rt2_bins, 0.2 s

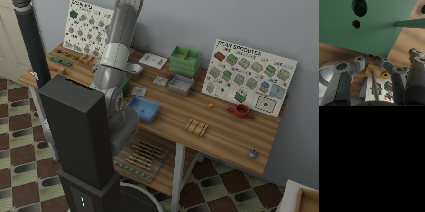R 535 317 57, 1 14 -99, -33 94 13, 10, tips 0 -19 175, 30 107 170, 0 15 177, -30 108 170. Base. Camera -669 -621 1282, 63 33 -70, 48 -87 2

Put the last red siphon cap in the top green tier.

0 128 128 134 128 128 128 255 128 128 128 128 124 130 128 128 128 128 125 130 128 128 128
